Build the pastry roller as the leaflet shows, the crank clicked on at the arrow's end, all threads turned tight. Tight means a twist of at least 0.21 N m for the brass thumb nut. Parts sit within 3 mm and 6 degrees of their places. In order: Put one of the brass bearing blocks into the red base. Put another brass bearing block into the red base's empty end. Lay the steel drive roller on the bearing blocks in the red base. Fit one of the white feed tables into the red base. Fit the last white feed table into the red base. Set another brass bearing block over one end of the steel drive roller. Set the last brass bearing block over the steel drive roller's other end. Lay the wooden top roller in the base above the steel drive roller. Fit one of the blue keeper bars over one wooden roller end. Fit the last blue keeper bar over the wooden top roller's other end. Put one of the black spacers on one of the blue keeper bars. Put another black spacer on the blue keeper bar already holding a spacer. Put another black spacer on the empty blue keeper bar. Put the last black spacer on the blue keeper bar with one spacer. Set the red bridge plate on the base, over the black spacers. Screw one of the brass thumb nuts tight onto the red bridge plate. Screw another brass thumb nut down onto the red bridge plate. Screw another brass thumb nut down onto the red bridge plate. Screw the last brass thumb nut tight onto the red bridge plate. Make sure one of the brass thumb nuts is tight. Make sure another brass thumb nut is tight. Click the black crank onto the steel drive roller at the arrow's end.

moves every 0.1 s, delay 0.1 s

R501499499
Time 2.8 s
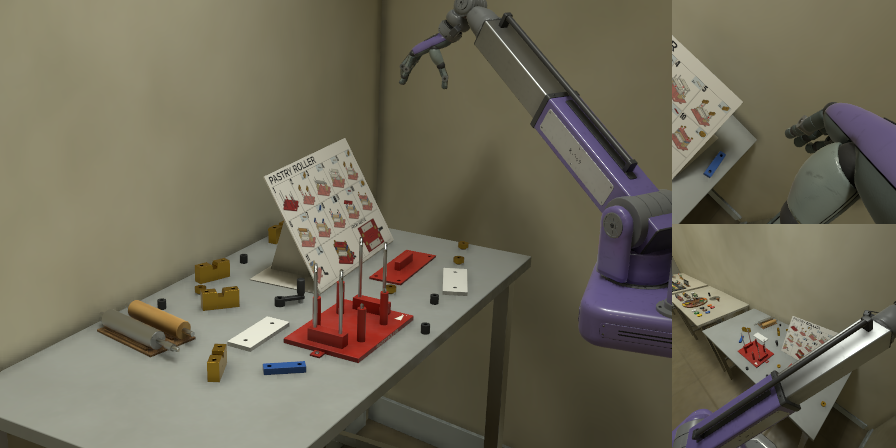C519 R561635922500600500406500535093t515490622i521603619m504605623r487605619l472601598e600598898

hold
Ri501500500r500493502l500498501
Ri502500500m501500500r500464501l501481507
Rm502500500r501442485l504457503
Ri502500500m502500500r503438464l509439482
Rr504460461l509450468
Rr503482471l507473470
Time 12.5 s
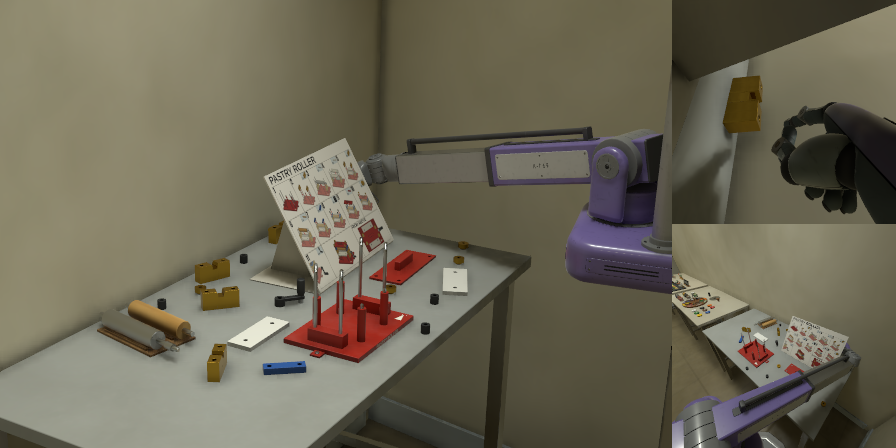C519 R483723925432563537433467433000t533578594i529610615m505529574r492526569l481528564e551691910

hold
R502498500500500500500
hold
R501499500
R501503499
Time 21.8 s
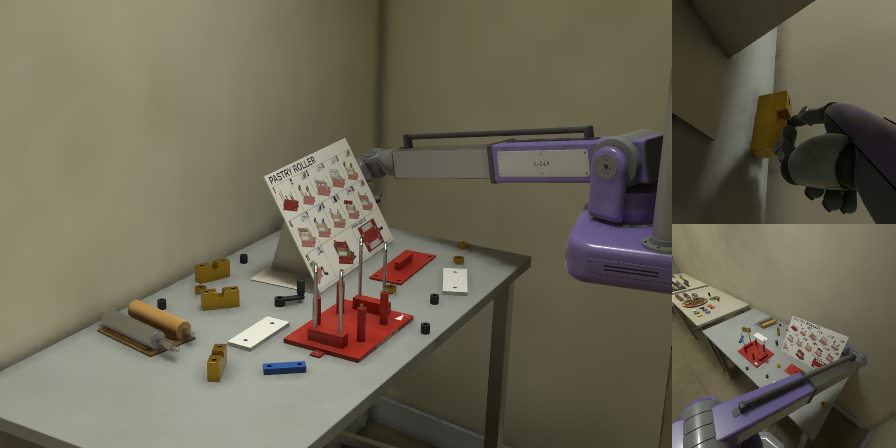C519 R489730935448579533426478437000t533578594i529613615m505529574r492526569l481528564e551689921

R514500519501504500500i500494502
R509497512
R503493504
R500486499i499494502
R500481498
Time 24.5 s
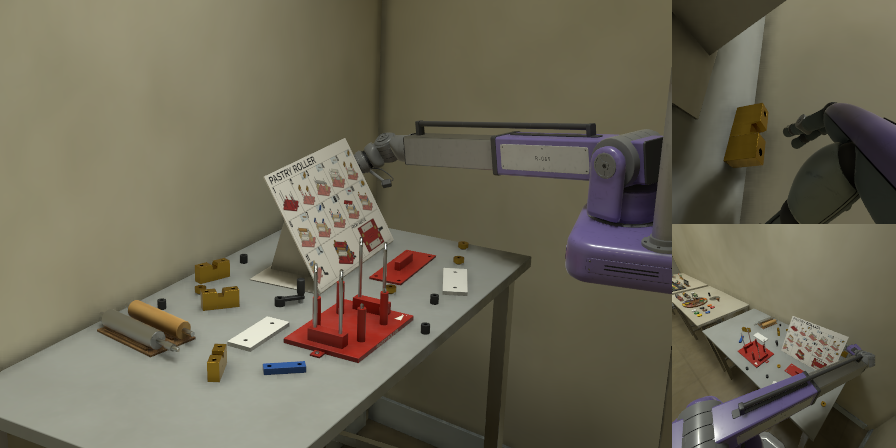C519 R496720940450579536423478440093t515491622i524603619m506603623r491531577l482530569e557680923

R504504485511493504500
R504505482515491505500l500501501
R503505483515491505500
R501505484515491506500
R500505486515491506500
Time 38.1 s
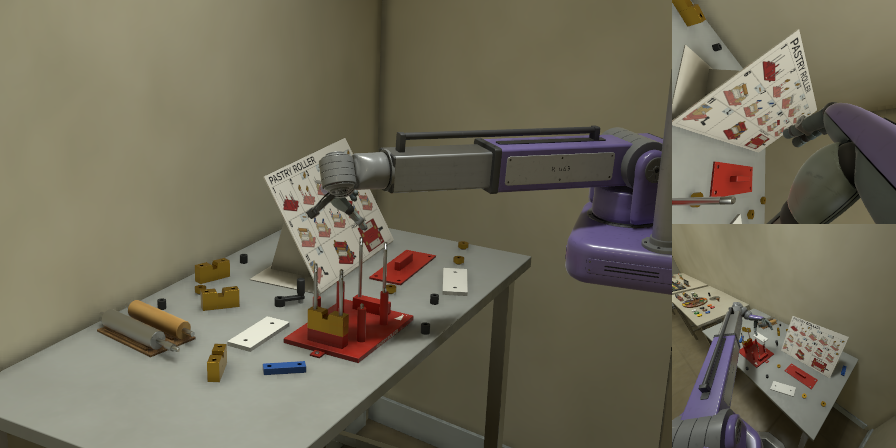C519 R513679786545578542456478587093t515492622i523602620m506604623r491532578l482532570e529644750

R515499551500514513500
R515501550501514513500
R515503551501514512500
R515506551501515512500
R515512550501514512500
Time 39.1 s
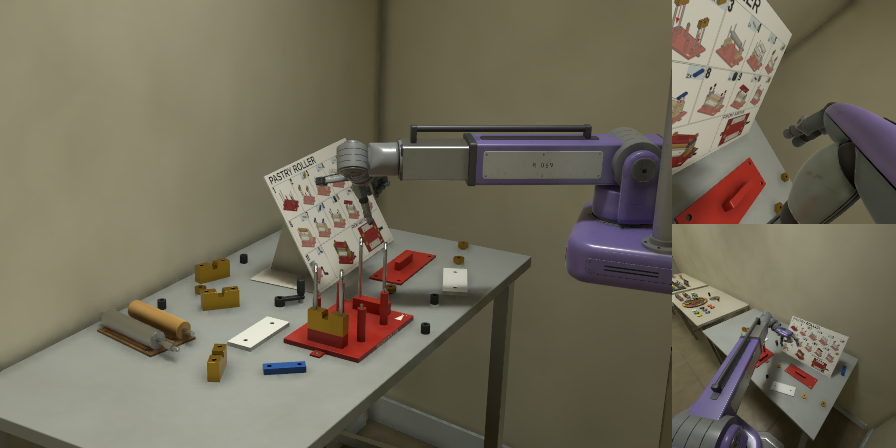C519 R526691831527592528510469595093t515492622i523602620m506604623r491532578l482532570e539652791

hold
hold
R501499501 B500501500
B501505500
B503512500
B505518500
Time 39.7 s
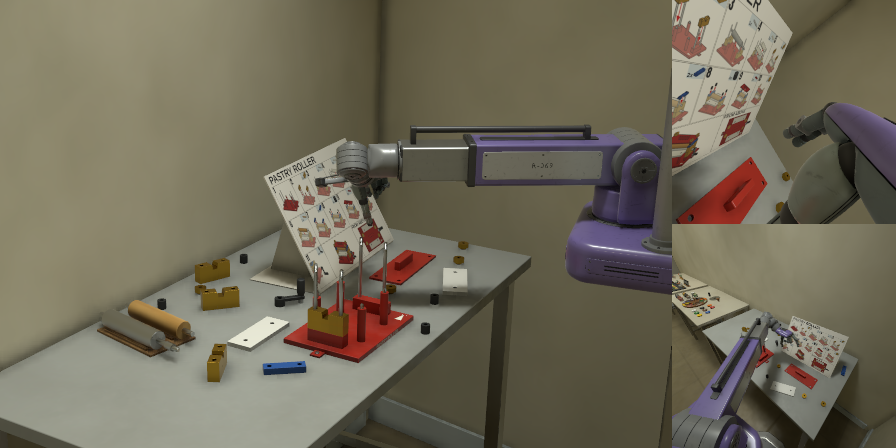C519 R525691830526592528510469595093t515492622i523602620m506604623r491532578l482532570e538652791

B507524500
B509530500
B510536500
B511541500
B513546500
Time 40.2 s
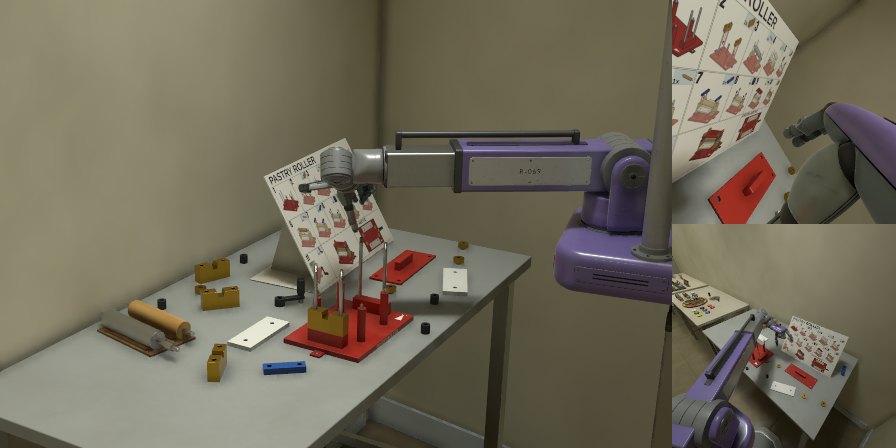C519 R516691818526592528510469595093t515492622i523602620m506604623r491532578l482532570e530652779

B514551500
B515556500
B516559500
B518563500
B519566500
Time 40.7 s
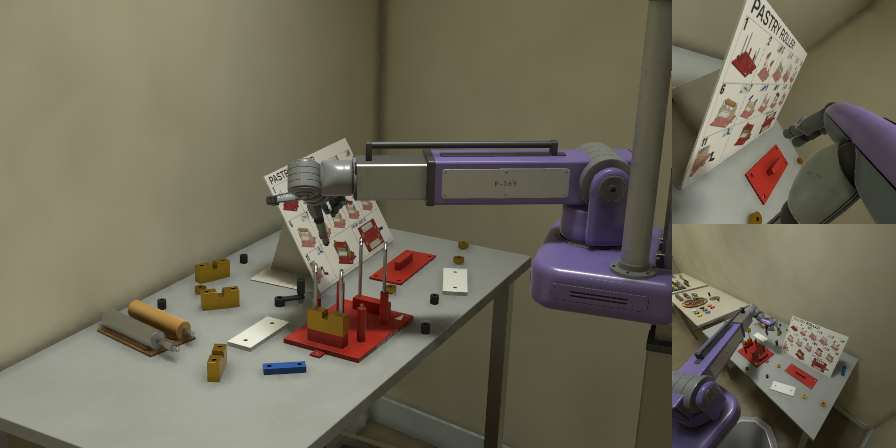C519 R499691794526592528510469595093t515492622i523602620m506604623r491532578l482532570e513652756

B519568500
B519570500
B520573500
B520573500
B521574500
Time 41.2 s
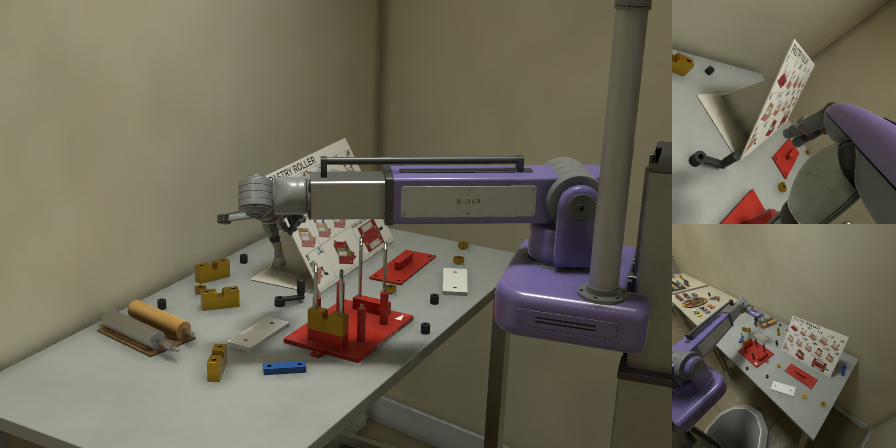C519 R476691763526592528510469595093t515492622i523602620m506604623r491532578l482532570e491652726

B520573500
B520572500
B520572500
B519570501
B518567501
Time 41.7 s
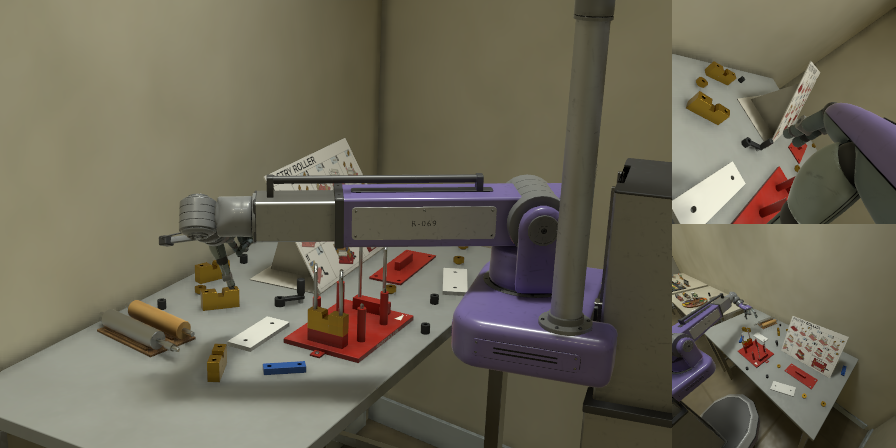C519 R453691731527592528510469594093t515492622i523602620m506604623r491532578l482532570e468652694

B518565500
B518561500
B516557500
B515554500
B513549500
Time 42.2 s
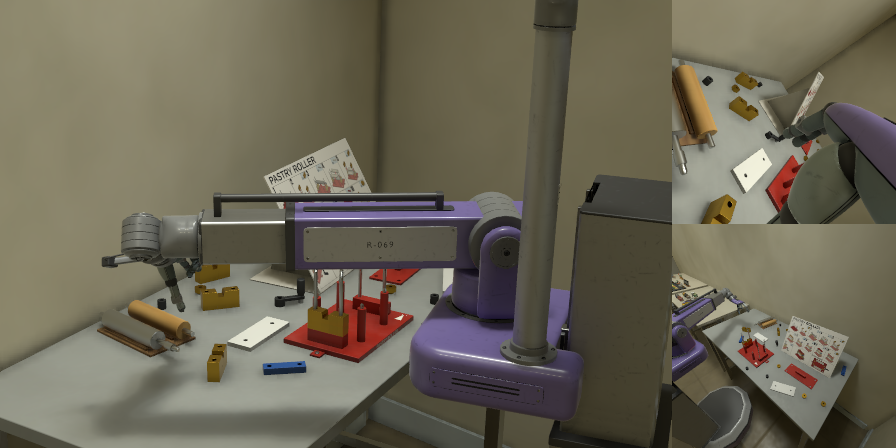C519 R433691703527592528509469595093t515492622i523602620m506604623r491532578l482532570e448652666

B512544500
B511539500
B510534500
B508528500
B506522500
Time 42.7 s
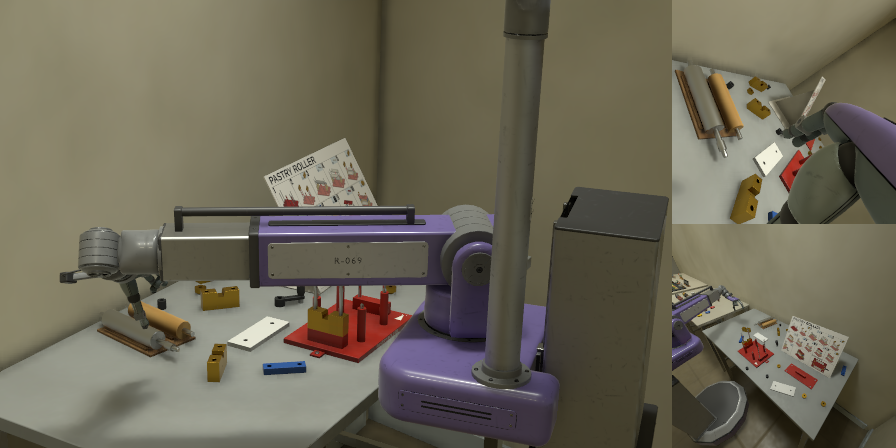C519 R420691685527592528509469595093t515492622i523602620m506604623r491532578l482532570e434652647

B504515500
B502509500
hold
hold
hold
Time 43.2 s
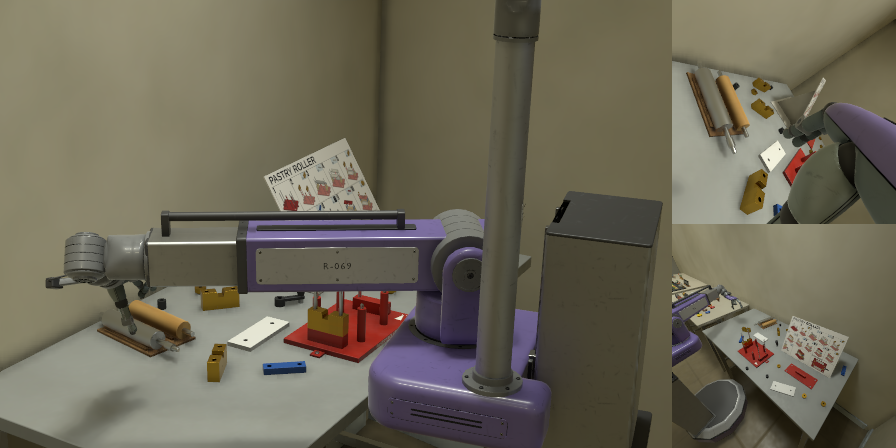C519 R417691681527592528509469595093t515492622i523602620m506604623r491532578l482532570e430652641

hold
R506505520501506505500
R513511540502511510500
R516514552502514513500
R516514550502514513500
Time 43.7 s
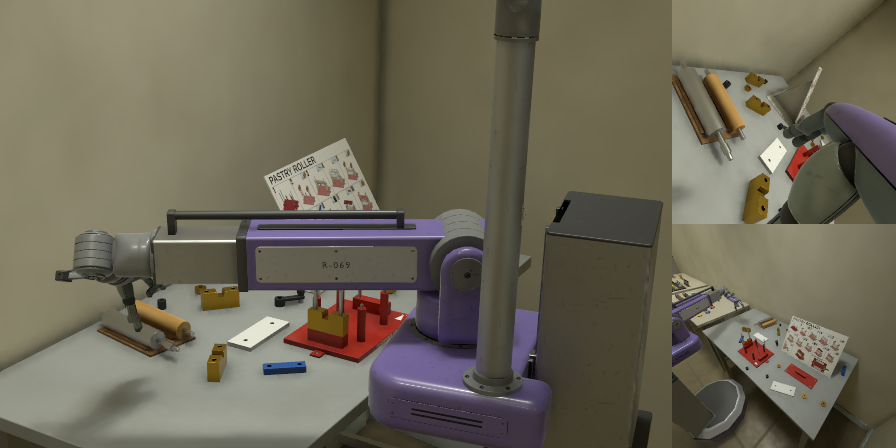C519 R420694691521594527522469592093t515492622i523602620m506603623r491532578l482532570e431654648

R516514549503514512500
R516514550504514512500
R515513550504514512500
R515514549504514512500
R515514549504514513500
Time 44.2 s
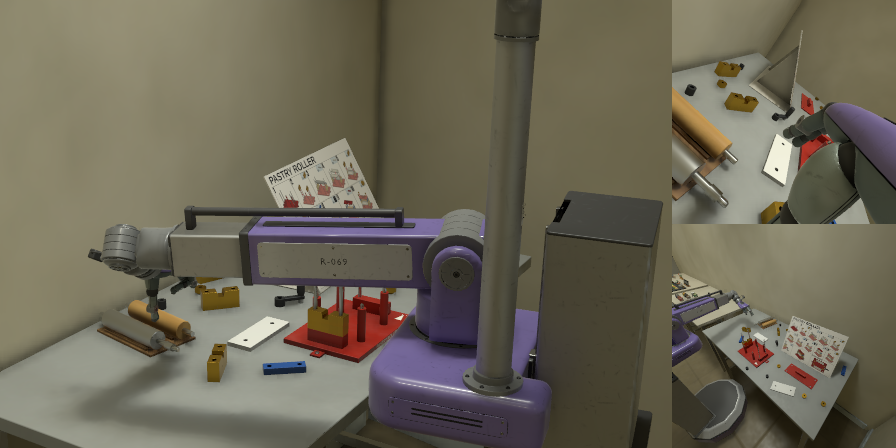C519 R427702716507596528550472582093t515492622i523602620m506603623r491532578l482532570e436659670

R515514549504514513500
R516514549504514512500
R515514548504514511500
R515514549505514512500
R515514548505514512500
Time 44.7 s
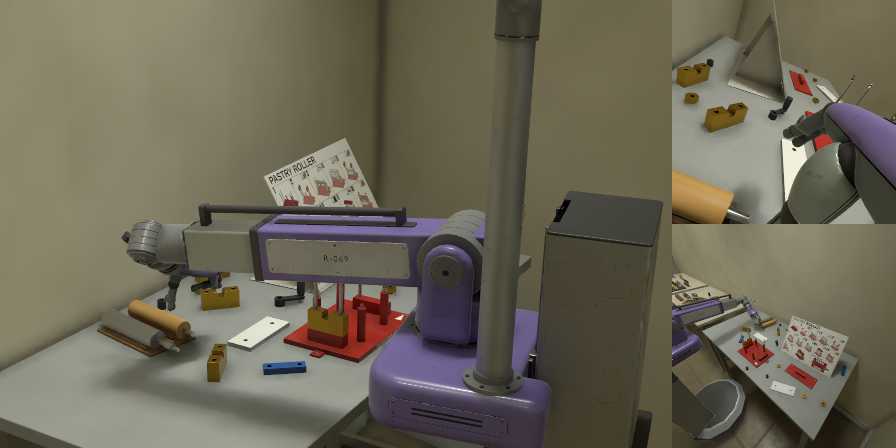C519 R434709742495594535574480564093t515492622i523602620m506603623r491532578l482532570e441665692

R515515548505514512500
R515515549505514512500
R514514549506514511500
R514514547506513511500
R513512541505512510500
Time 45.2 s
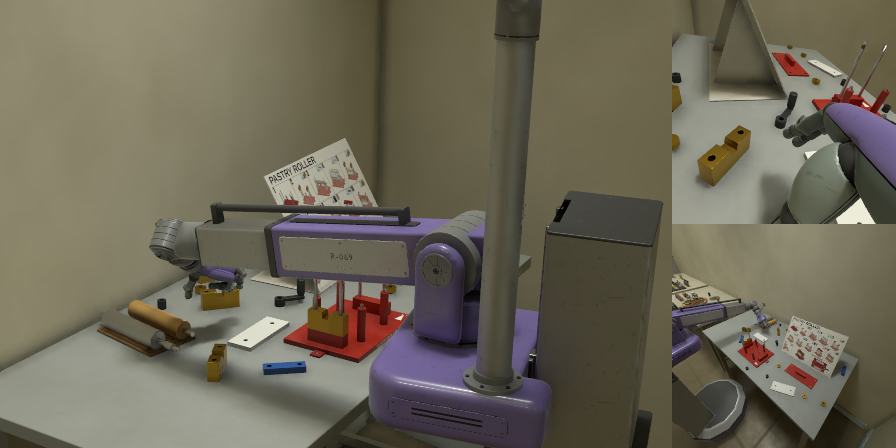C519 R441717767486588546591493542093t515492622i523602620m506603623r491532578l482532570e445672714

R511509533504510508500
R506505519
R502502507501502502500
hold
hold
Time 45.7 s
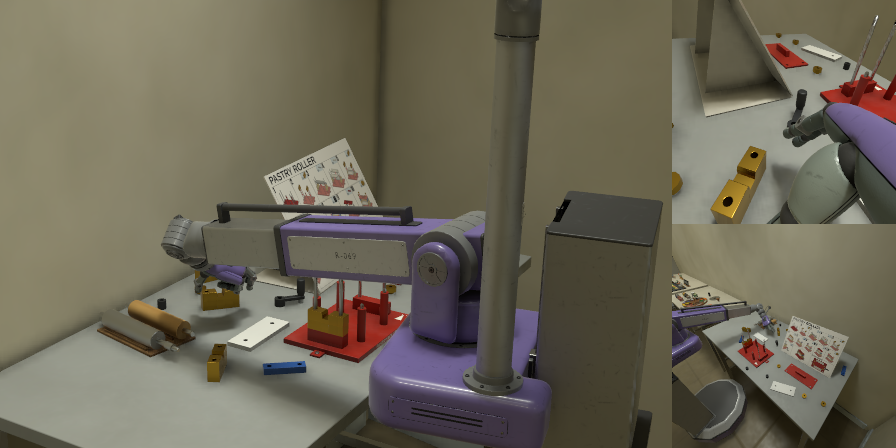C519 R444721779483584551595500531093t515492622i523602620m506603623r491532578l482532570e447676727

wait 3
R500499499
hold
R501500499
R501500499
hold
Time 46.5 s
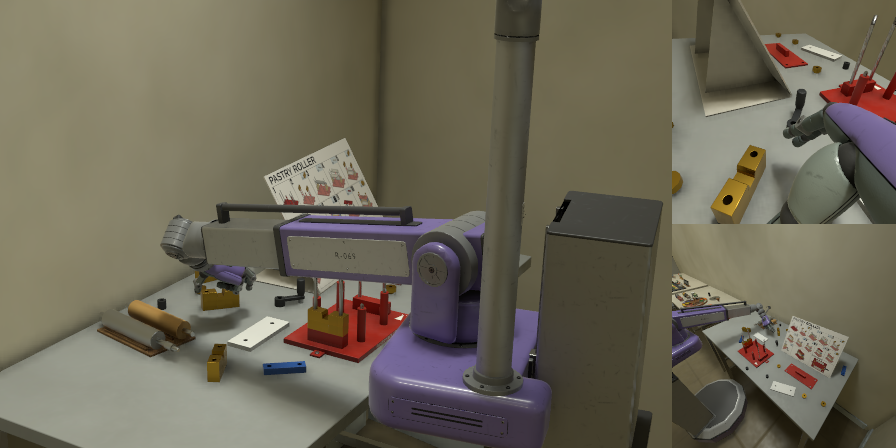C519 R444721779483584552595500531093t515492622i523602620m506603623r491532578l482532570e447676726

hold
R498506510
R495513520
R494516523
R495514519
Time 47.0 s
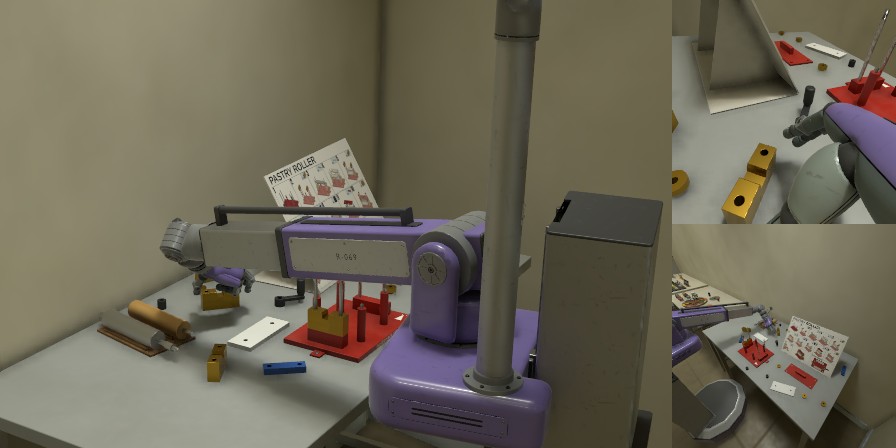C519 R443725784483584551595500531093t515492622i523602620m506603623r491532578l482532570e446678730

R497512513
R498511508
R499507504
hold
hold
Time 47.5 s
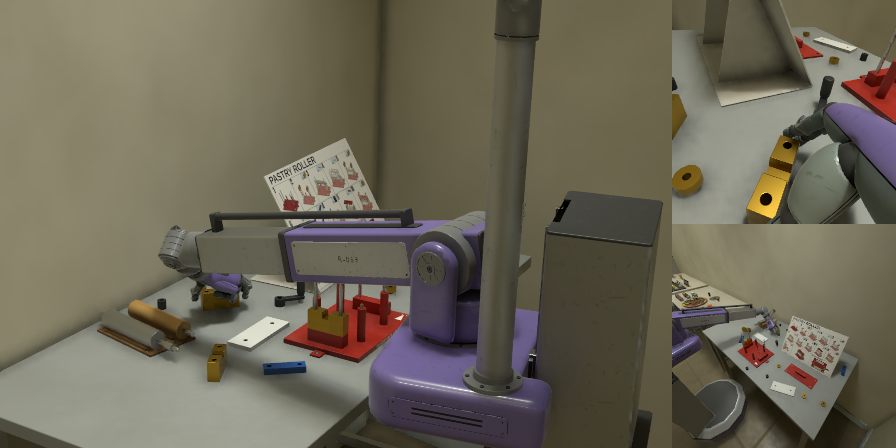C519 R441730789483584551595500531093t515492622i523602620m506603623r491532578l482532570e443684736

Rt500502500i500499501m500499500
Rt500505500i500496501m500495500
Ri500496501
Rt500505500i500497501m500495500
Rt500505500i500499500m500495500
Rt500505500i500504499
Rt500505500m500495500
Rt500501500m501500500
Rt501522500i500491502m500489500r500499497l501500499
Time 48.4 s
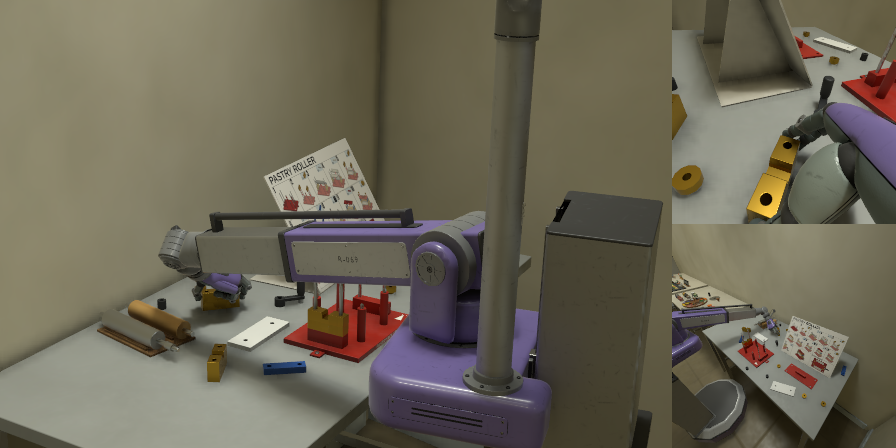C519 R441730789483584552595500531084t515500622i523602620m506596623r491532578l482532570e443684736

Rt502543494i499480504m500477498r500499496l501499496
R502496500t504557485i499472503m499469495
R506485500500502500500m499468495r500499496l502499496
R512472499501504500500t505556483i499474502m500466494r500499496l502500496
R524463496501507500500r500499496
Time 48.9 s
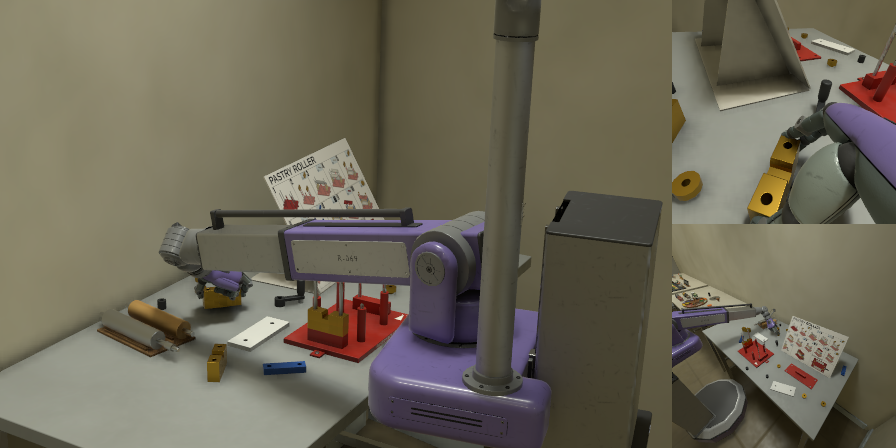C519 R442727789484584552596500529078t514503623i524597621m505595623r492530574l483531565e443683736

R535460494500510500500r500499496l501499496
R542462494500512500500i498475502r500499496l500499496
R542463495500512500500
R543463495500512499500r500499496l500500498
R544464495500513499500r500499496l500501498
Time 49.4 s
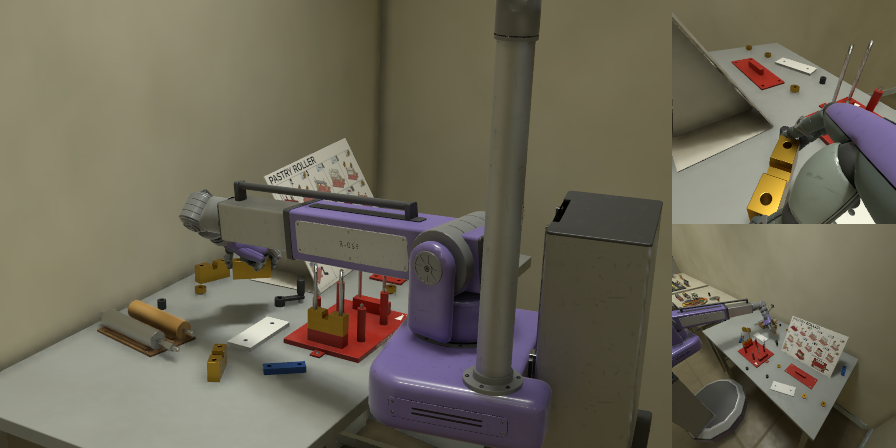C519 R461709787493584554599501512078t514503623i524597621m506595623r492529569l483530559e454667736

R544465494501513500500
R544465494501513500500t507556482r500500496
R545466494500513499500
R546466495500514499500
R546468495500514500500
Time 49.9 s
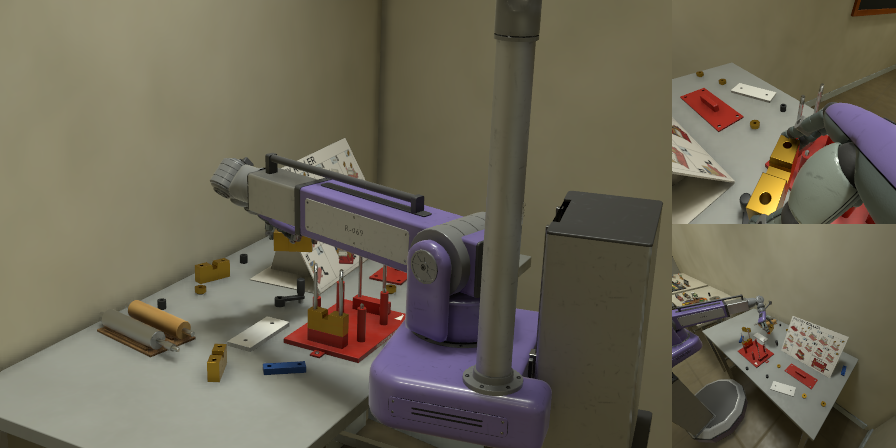C519 R484691784506584554599500489078t515503623i524597621m506595623r492528565l483531557e469652738

R547470494500514500500
R549472494500515499500
R551476494500515499500
R551484494500515499500
R550494494501515500500
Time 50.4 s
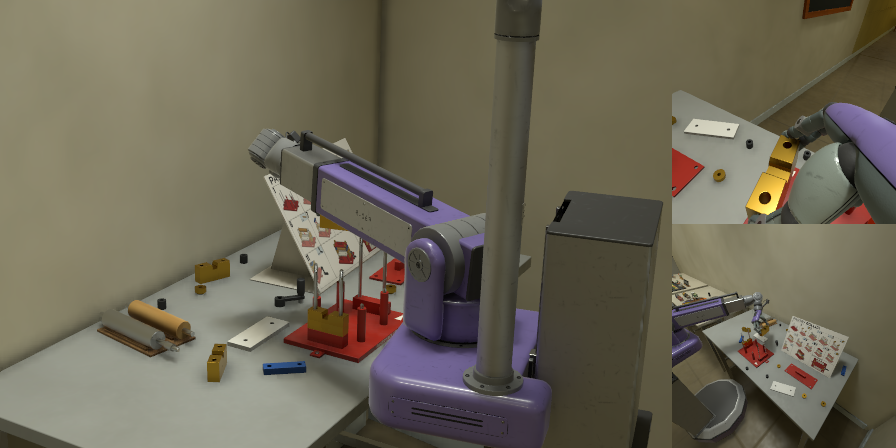C519 R509678781519584550593500464078t516503623i524597621m506595623r492528565l483531557e485641741

R541507496501513500500
R530516497500509499500
R515513498500505499500
R505504499
R500499499
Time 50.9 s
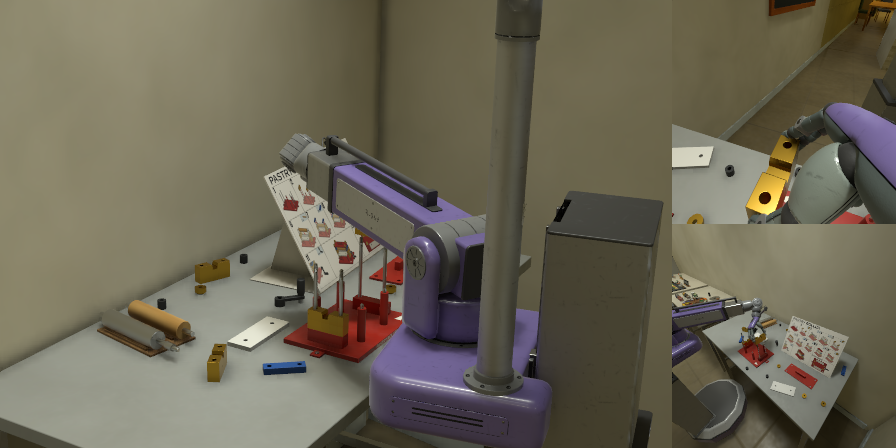C519 R525683779527584547586500449078t516503623i524597621m506595623r492528565l483531557e498644745

hold
hold
R499500499501498499500
R498503498502497499500
R498507498502498499500
R499511498
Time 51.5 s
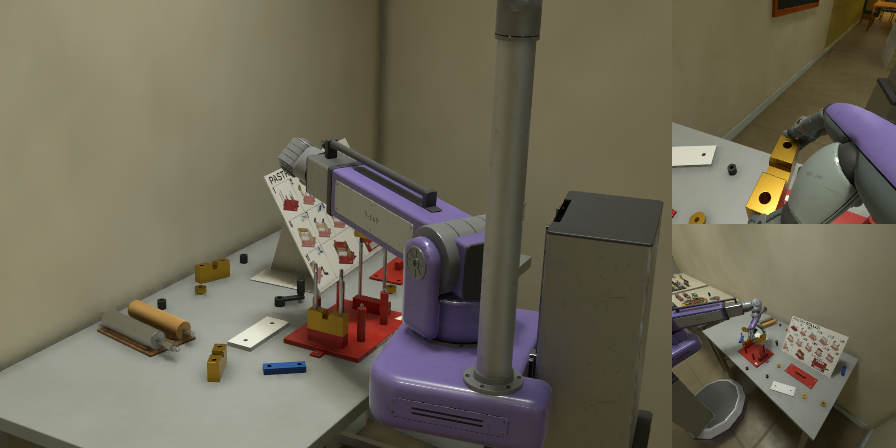C519 R525684779527583549587500451078t516503623i524597621m506595623r492528565l483531557e498645744

R500522499
R501532499
R501540500
R501543500
R500545499
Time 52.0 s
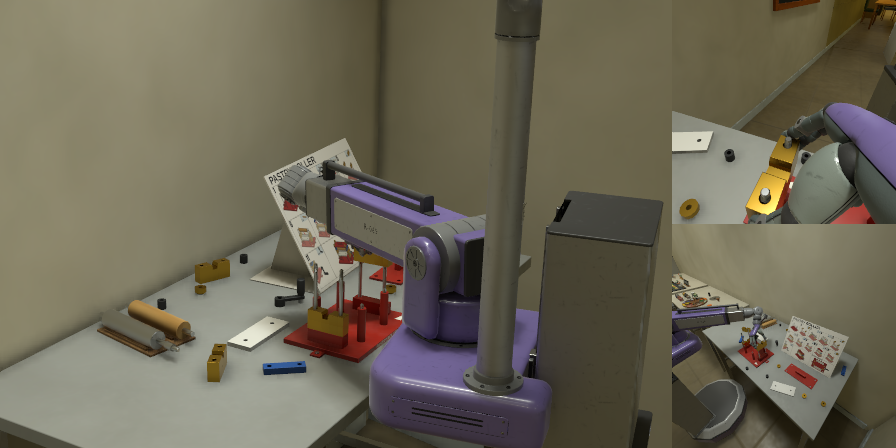C519 R525700779528582550587500451078t516503623i524597621m506595623r492528565l483531557e498657743

R500544499
R500536499
R500527499t504555482i499475502r500501498l501500500
R501513499
hold
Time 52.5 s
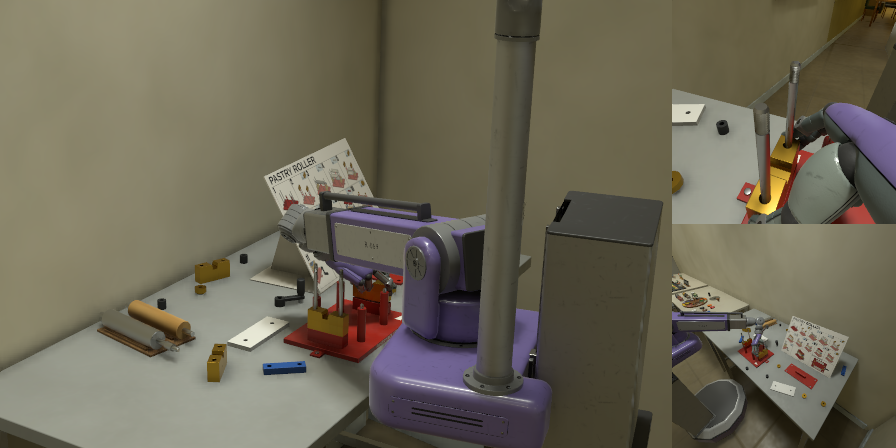C519 R525720779528582550587500451078t516503623i524597621m506595623r492529565l483531557e497675744

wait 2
R500500500t502544490i499481502m500474497
Rt500516499i500494501m500491500r500500499
Rt500499500i500501500m500501500r500500501
Rr499500500
Rt500499500r500500499
Ri500499500m500501500r500500499
